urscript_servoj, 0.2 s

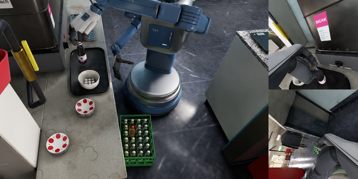R joints -61 1 22 128 112 -50 5, 260 -224 540, 38 92 7, 86 -32 -41, 136, tips 21 -16 175, 30 148 177, 6 149 178, -18 150 173, -40 147 146. L joints 122 -8 -89 82 83 -67 82, 598 -403 1034, 1 -25 -97, -93 35 -10, 18, tips 22 -43 176, 34 -80 177, 10 -84 178, -14 -61 80, -31 -59 72. Torso joints 90. Camera 1381 156 1726, -61 -16 -77, -32 95 5
servoj([-1.0603, 0.0174, 0.3801, 2.2385, 1.9631, -0.8703, 0.0958]) # right
rq_move(0) # right
set_thumb([0.021, -0.016, 0.175]) # right
set_index([0.030, 0.148, 0.177]) # right
set_middle([0.006, 0.149, 0.178]) # right
set_ring([-0.018, 0.150, 0.173]) # right
set_little([-0.040, 0.147, 0.146]) # right
servoj([2.1263, -0.1344, -1.5517, 1.4363, 1.4520, -1.1656, 1.4343]) # left
rq_move(222) # left
set_thumb([0.022, -0.043, 0.176]) # left
set_index([0.034, -0.080, 0.177]) # left
set_middle([0.010, -0.084, 0.178]) # left
set_ring([-0.014, -0.061, 0.080]) # left
set_little([-0.031, -0.059, 0.072]) # left
set_torso([0.090])

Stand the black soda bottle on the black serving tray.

set_thumb([0.021, -0.015, 0.175]) # right
servoj([2.1209, -0.1332, -1.5556, 1.4450, 1.4445, -1.1626, 1.4428]) # left
rq_move(250) # left
set_thumb([0.027, -0.081, 0.161]) # left
set_index([0.030, -0.063, 0.170]) # left
set_middle([0.008, -0.064, 0.168]) # left
set_ring([-0.014, -0.060, 0.080]) # left
set_little([-0.030, -0.059, 0.073]) # left
